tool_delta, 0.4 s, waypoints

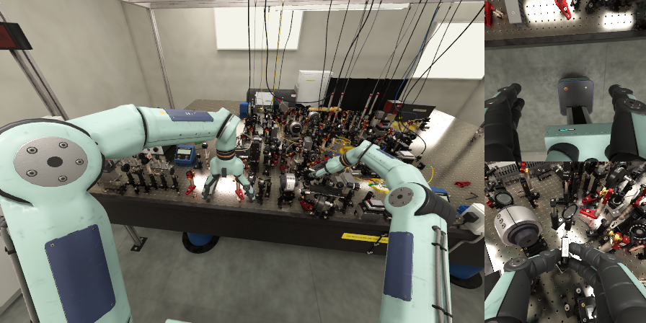R 397 598 750, -46 77 45, 69 0 72, 7, tips 0 -16 176, 15 13 178, -15 13 178. L -53 479 470, 0 100 0, 99 0 -12, 152, tips 0 92 177, 15 -91 178, -15 -91 178. Camera 1626, 0 57 82, 100 0 0

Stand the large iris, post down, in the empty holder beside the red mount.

R508499489494500507493t500528485i500481491m500477490 L500500500
